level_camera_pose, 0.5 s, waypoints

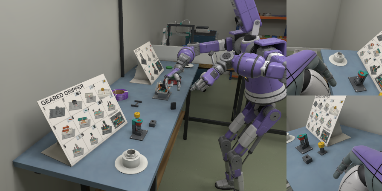R 186 531 1346, 12 81 -58, -98 0 -20, 30, tips 15 16 124, 15 78 125, 6 43 74, -10 40 66. L 254 431 1118, -67 71 22, 31 0 95, 16, tips 14 -25 124, 15 -69 125, 6 -44 74, -10 -40 66. Base. Camera 657, 0 39 92, 100 0 0
R547633586512581442402500480030t500500500i500500500m500500500r500500500 L564608529433571522531500595016t500500500i500500500m500500500r500500500 B500500500

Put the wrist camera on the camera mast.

R547647586512581442402500480029 Li500501500
